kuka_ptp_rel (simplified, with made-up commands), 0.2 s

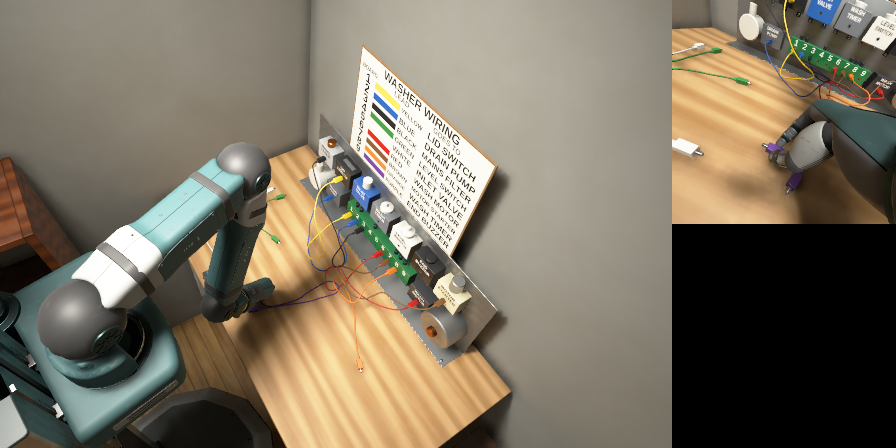R joints -11 78 129 -69 33, 400 98 17, 9 35 -93, 97 -25 0, 2, tips 16 34 124, 16 57 125, 7 44 66. Torso joints 860. Base. Camera 110 -425 1134, 44 40 -80, 73 -68 7

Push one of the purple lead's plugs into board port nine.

PTP_REL {A1 0.28, A2 2.73, A3 -0.50, A4 -5.10, A5 6.81}
GRIP(0.0)
SET_index({index_x 0.0, index_y 1.0, index_z 0.0})
